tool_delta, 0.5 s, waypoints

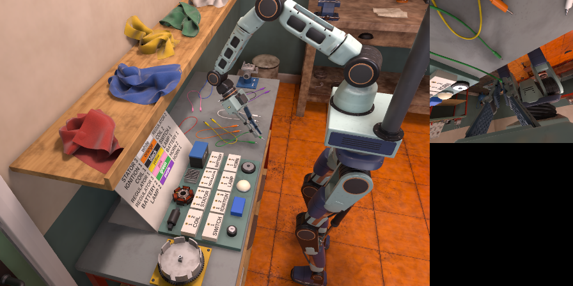R 145 841 1025, 56 71 -42, 59 1 80, 8. Base. Camera 1721, -2 66 75, 100 3 0

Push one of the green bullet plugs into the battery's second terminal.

R425496375502557521496 B500500500
